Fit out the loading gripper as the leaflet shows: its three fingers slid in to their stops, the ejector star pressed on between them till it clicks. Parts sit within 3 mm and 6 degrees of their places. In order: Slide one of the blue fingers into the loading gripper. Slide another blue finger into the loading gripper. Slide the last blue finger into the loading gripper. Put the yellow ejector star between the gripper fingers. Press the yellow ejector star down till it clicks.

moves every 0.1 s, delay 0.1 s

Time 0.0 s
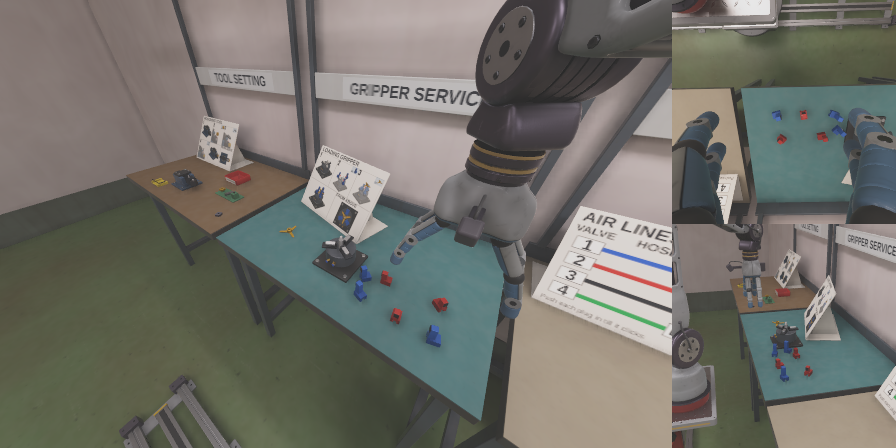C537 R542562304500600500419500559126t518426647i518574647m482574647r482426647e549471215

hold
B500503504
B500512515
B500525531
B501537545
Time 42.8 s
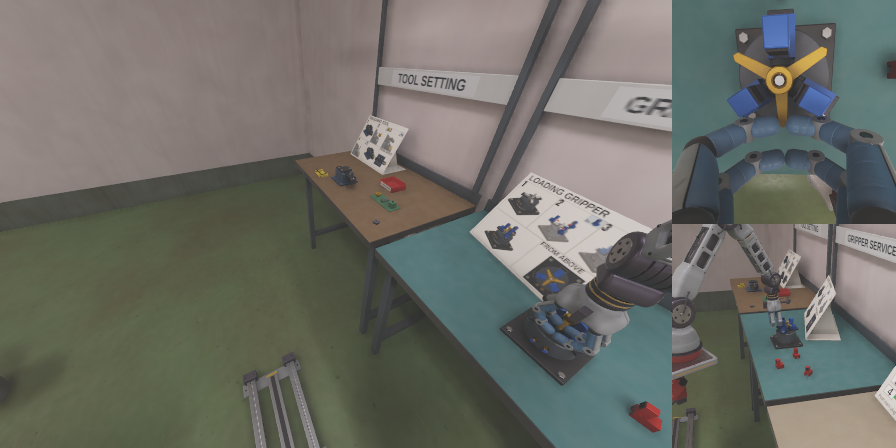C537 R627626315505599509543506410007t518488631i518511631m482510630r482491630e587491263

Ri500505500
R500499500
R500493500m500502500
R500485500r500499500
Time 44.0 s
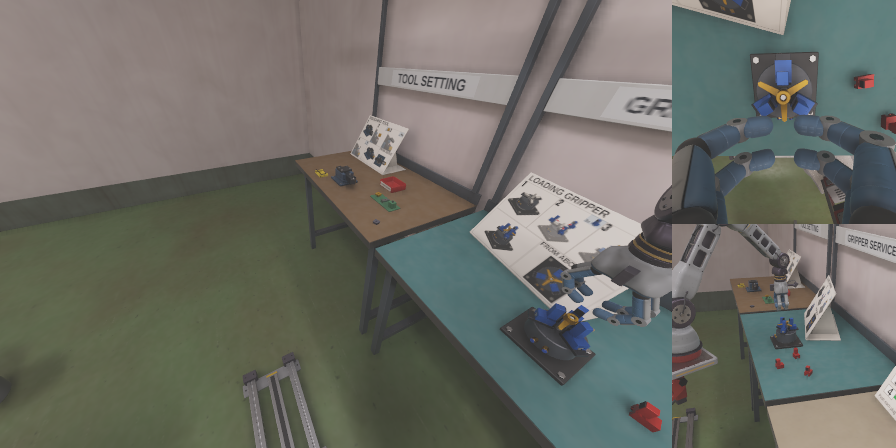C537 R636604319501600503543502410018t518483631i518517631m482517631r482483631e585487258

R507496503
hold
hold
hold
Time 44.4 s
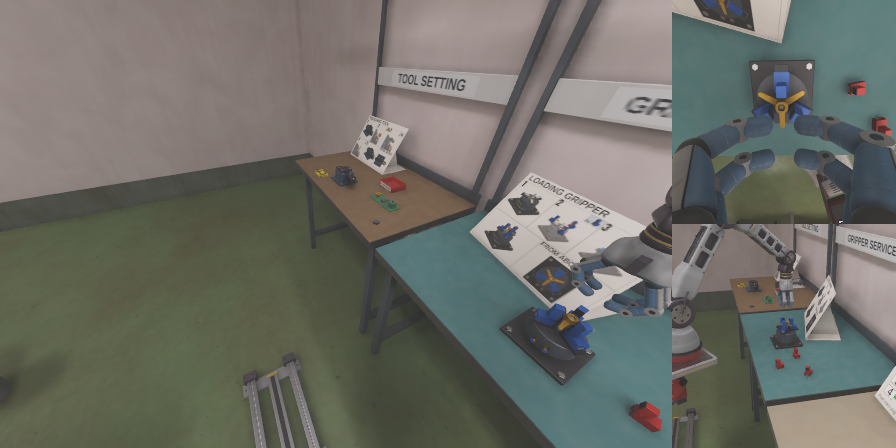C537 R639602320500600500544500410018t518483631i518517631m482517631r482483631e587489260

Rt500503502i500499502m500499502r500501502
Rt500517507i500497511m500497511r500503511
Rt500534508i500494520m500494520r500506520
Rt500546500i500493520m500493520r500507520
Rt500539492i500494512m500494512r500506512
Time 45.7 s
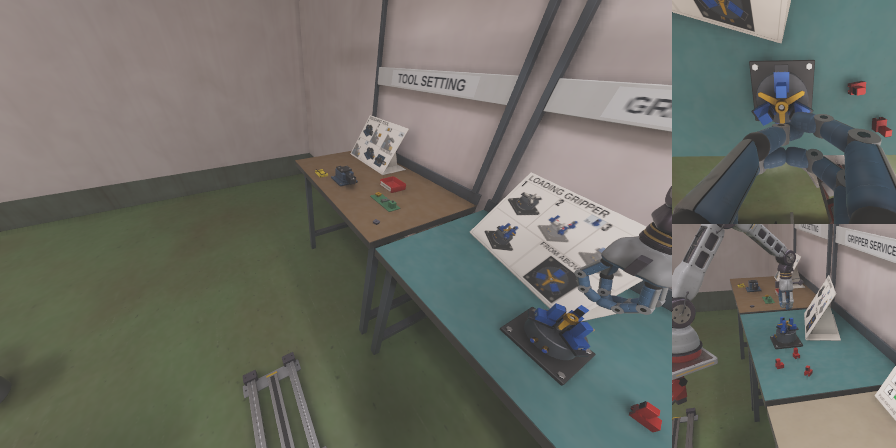C537 R639602320500600500544500410000t504508646i518509628m482508625r482495626e587489260

Rt497495500m500502492
Ri500503497m500502496r500497496
Ri500501496
R500505500t500501499
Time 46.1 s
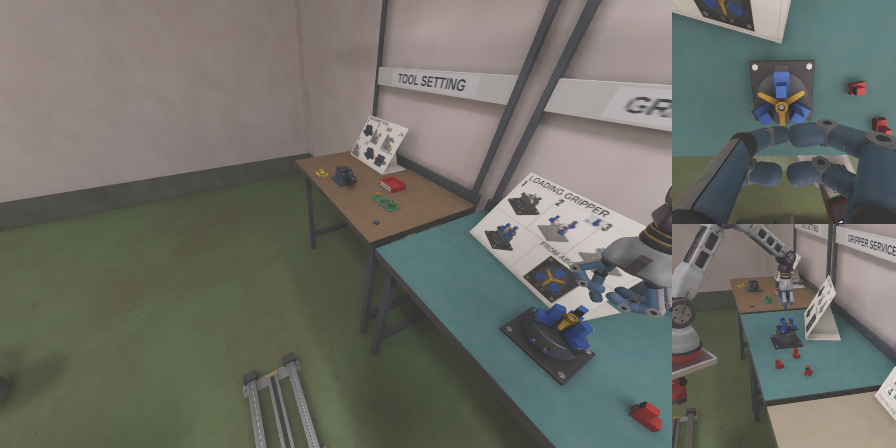C537 R639602320500600500544500410000t500499646i518512612m482511610r482489610e587489260

R500513500499501500500i500499498r500500499
R500522500t500501500i500499499
R499528500t500501501i500499499
R499530499t500501501
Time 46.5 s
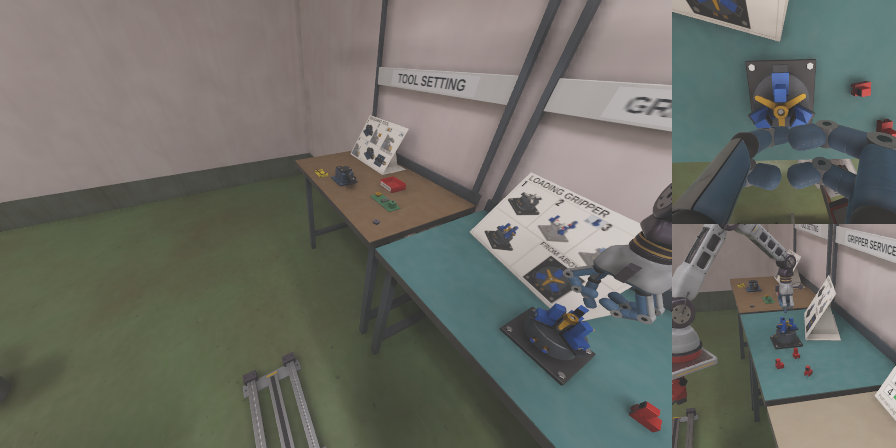C537 R639608320500600499543500410000t500500646i518512609m482511609r482489608e589491262

R500525499
R500518499t500500501
R500512500
R500509500
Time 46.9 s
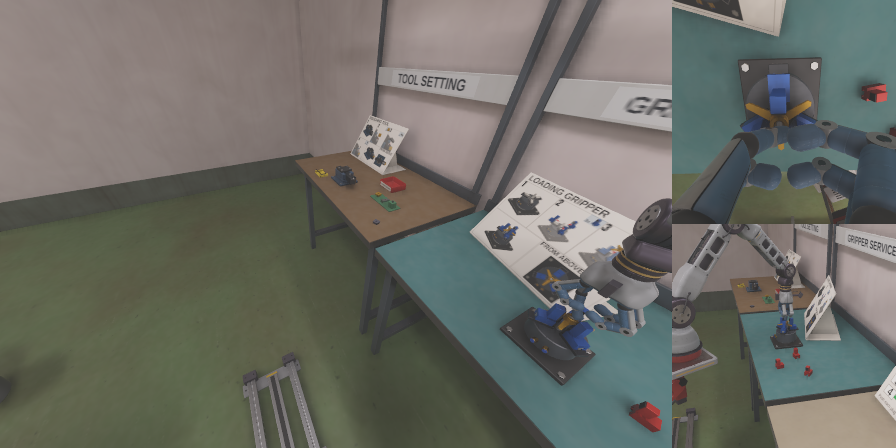C537 R639618320500600499543500410000t500501647i518511608m482511609r482489608e592495266

R500510499
R500512499t501497501
R500515498
R500515498t501495502
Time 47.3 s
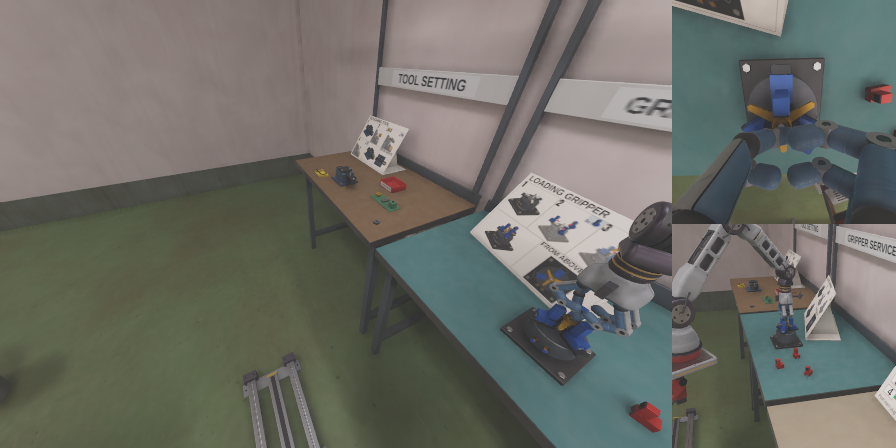C537 R639619321500600500543500410000t500504645i518511608m482511609r482489608e593495266

R501515497
hold
Rt500494504
Rt500494505
R502510497t500493505
R502502497t501492506
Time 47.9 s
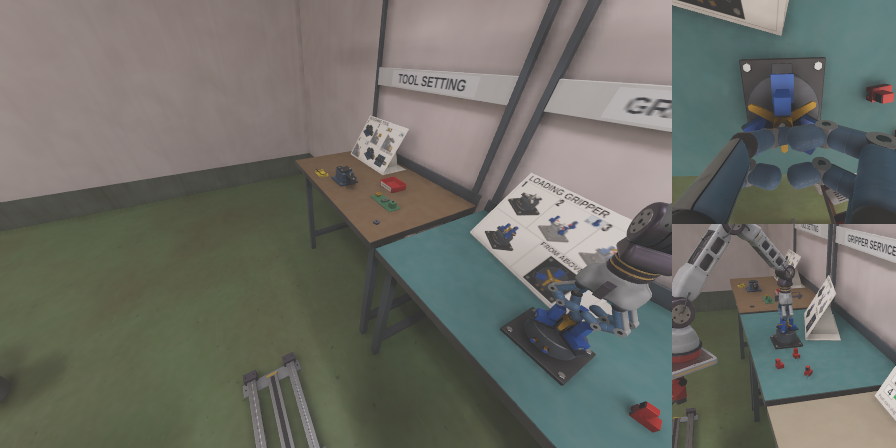C537 R639619321500600500543500410000t500504644i518511608m482511609r482489608e593496267

R502493497t501491505
R501482499t501492504
R500472500t500498501
R500468500t499504498
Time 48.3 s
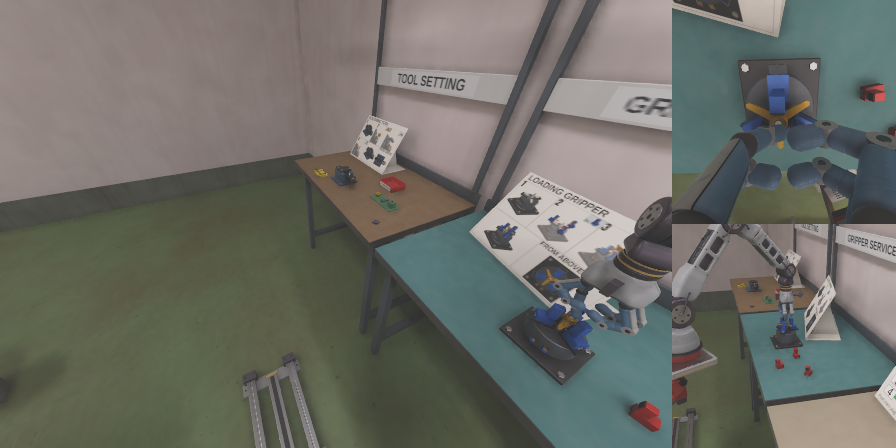C537 R639614320500600499543500410001t501495649i518511608m482511609r482489608e590492263

R500471500
R500479500t500504498
R500488500
R500494501
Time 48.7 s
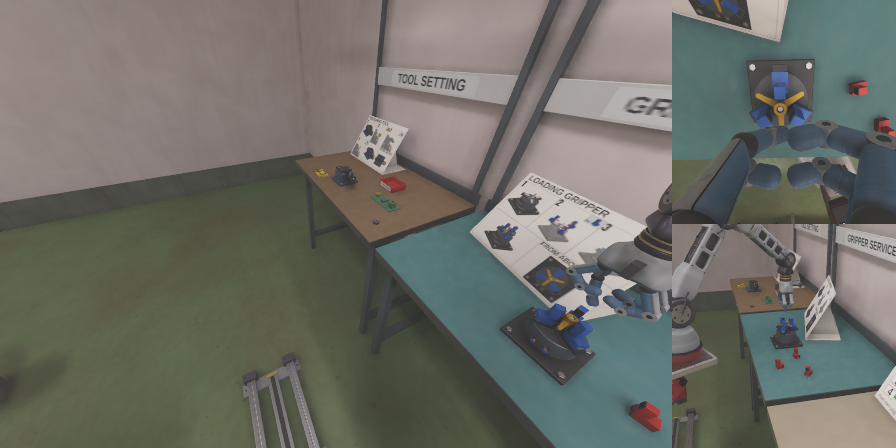C537 R639603320500600500543500410000t500500647i518511608m482511609r482489608e588489260

R500497501
R500499500
hold
hold
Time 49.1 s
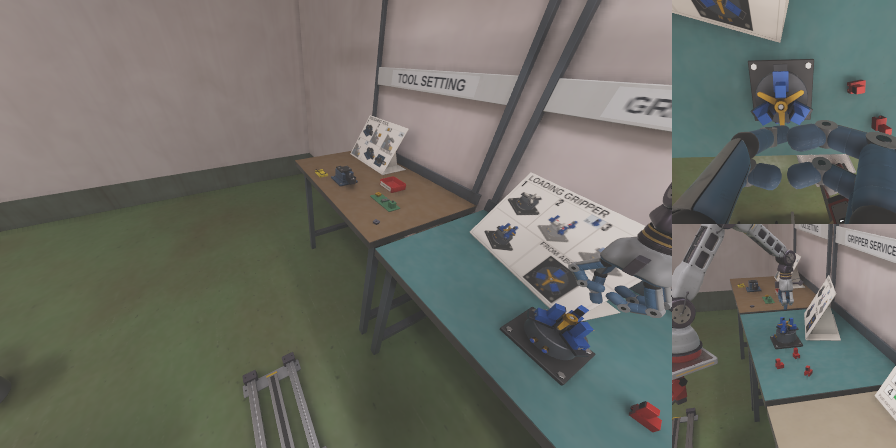C537 R639602320500600499543500410000t500500647i518511608m482511609r482489608e587489260

hold
hold
hold
hold
